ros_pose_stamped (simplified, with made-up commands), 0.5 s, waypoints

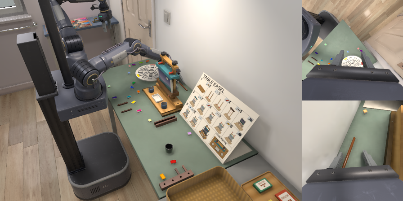R 679 -130 18, 27 -65 -71, -93 -37 0, 63. L 333 335 331, 1 0 -100, 71 70 0, 54. Base. Camera -22 -1257 911, 31 73 -62, 91 -41 -4
right_pose: {position: {x: 0.6786, y: -0.1296, z: 0.0176}, orientation: {x: 0.766, y: -0.517, z: 0.318, w: 0.213}}
right_gripper: {position: 0.0631}
left_pose: {position: {x: 0.3334, y: 0.3355, z: 0.3305}, orientation: {x: 0.388, y: 0.922, z: 0.000, w: 0.006}}
left_gripper: {position: 0.0538}
base: {forward: 0.0000, left: 0.0000, turn_left: 0.000}

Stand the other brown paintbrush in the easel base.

right_pose: {position: {x: 0.6795, y: -0.1301, z: 0.0166}, orientation: {x: 0.766, y: -0.517, z: 0.317, w: 0.214}}
right_gripper: {position: 0.0231}
left_pose: {position: {x: 0.3334, y: 0.3352, z: 0.3305}, orientation: {x: 0.388, y: 0.922, z: 0.000, w: 0.006}}
